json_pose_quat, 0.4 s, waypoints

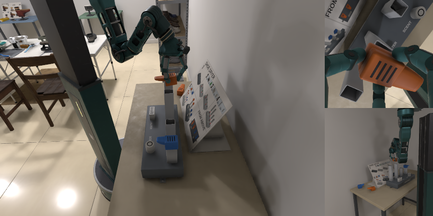R 120 -382 311, -21 -16 -97, -76 65 6, 43, tips 0 -29 152, 25 15 152, -27 16 151. Base. Camera -375 -842 689, 54 57 -62, 70 -72 -6
{"arm": {"position": [0.120, -0.382, 0.311], "rotation": [0.128, 0.418, -0.899, 0.028], "gripper": 0.043, "thumb": [0.000, -0.029, 0.152], "index": [0.025, 0.015, 0.152], "middle": [-0.027, 0.016, 0.151]}, "base": [0.000, 0.000, 0.000]}

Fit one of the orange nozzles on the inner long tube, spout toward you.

{"arm": {"position": [0.106, -0.381, 0.287], "rotation": [0.125, 0.386, -0.913, -0.031], "gripper": 0.028, "thumb": [0.000, -0.022, 0.150], "index": [0.009, 0.012, 0.147], "middle": [-0.010, 0.013, 0.145]}}
